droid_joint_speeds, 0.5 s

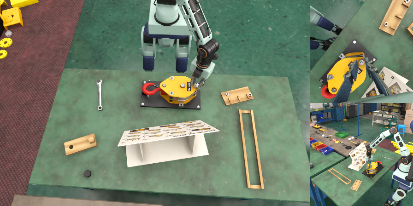R joints 6 32 37 112 -28 44 -101, 441 178 136, 0 -1 -100, 54 84 -1, 26. Torso joints 432. Base. Camera 1033 16 1096, -44 -5 -90, -7 100 -2

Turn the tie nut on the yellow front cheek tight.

[0.07, 0.03, 0.10, 0.00, -0.08, 0.02, -0.40, 0.81, 0.000, 0.000, 0.000, 0.000]
